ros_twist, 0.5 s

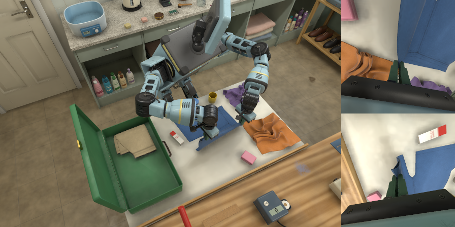R 537 -275 153, 1 0 -100, -100 6 -1, 4. L 564 -7 77, 0 -1 -100, -100 9 0, 4. Base. Camera 929 -781 1240, -47 34 -81, 61 79 -3

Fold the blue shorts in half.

right_twist: {linear: {x: -0.009, y: 0.000, z: 0.007}, angular: {x: 0.00, y: 0.00, z: 0.00}}
right_gripper: {position: 0.005}
left_twist: {linear: {x: -0.004, y: 0.000, z: 0.003}, angular: {x: 0.00, y: 0.00, z: 0.00}}
left_gripper: {position: 0.006}
cmd_vel: {linear: {x: 0.000, y: 0.000}, angular: {z: 0.000}}
